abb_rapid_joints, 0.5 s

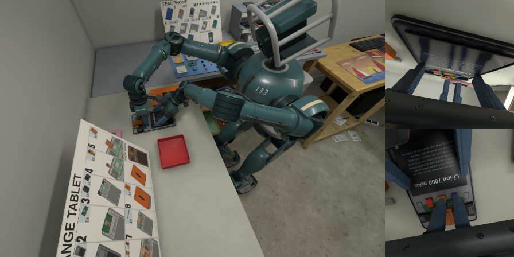R joints 109 27 -110 73 -71 85 -128, 554 -163 886, 0 -1 -100, 17 99 -1, 15. L joints 113 -16 -115 85 -117 66 -75, 498 -170 873, 75 -12 -65, 16 99 0, 86. Torso joints 254. Base. Camera 571 426 1516, -25 -56 -79, -91 42 -1
T_ROB_R: MoveAbsJ [108.7,26.6,-109.6,73.0,-70.9,85.3,-127.8], vmax, fine, tool0;
T_ROB_R: g_MoveTo 14.8;
T_ROB_L: MoveAbsJ [113.0,-16.1,-114.9,84.9,-116.7,65.8,-74.7], vmax, fine, tool0;
T_ROB_L: g_MoveTo 86.4;
Set_torso [254.0];
Set_base [0.0,0.0,0.0];

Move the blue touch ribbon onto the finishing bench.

T_ROB_R: MoveAbsJ [107.5,25.1,-109.4,72.1,-71.3,84.4,-127.2], vmax, fine, tool0;
T_ROB_L: MoveAbsJ [112.2,-16.4,-115.3,84.3,-116.0,65.4,-75.5], vmax, fine, tool0;
Set_base [-0.1,0.2,0.0];
